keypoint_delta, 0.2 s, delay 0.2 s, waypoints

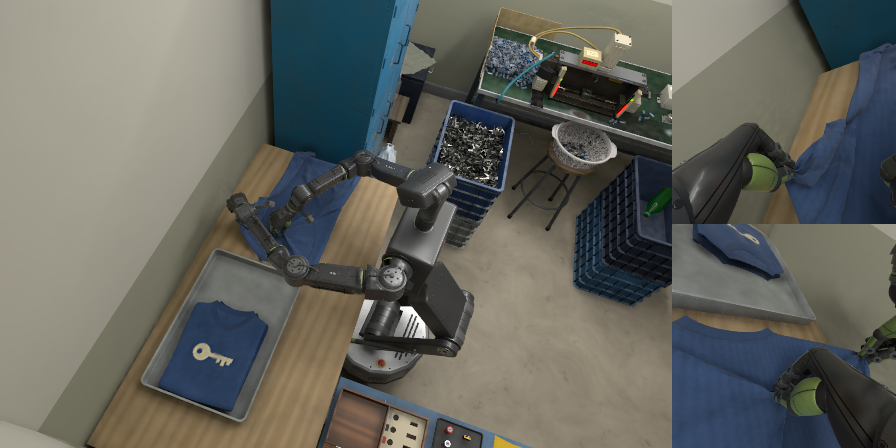R -80 1656 993, 0 100 0, -89 0 -46, 0, tips 14 41 125, 22 51 126, 4 52 126, -13 47 122, -28 49 109. L -239 1570 1041, -7 98 16, 41 18 -90, 0, tips 14 -40 125, 22 -51 126, 3 -50 126, -13 -47 122, -28 -49 109. Base. Camera 2490, 8 84 53, 100 -9 0

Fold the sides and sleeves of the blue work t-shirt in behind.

R480504508500500500500500500t506535481i496480490m500488494r500500500l500500500 L500500500500501499499501499t505464481i496521490m501510494r500499500l500499500 B500500500
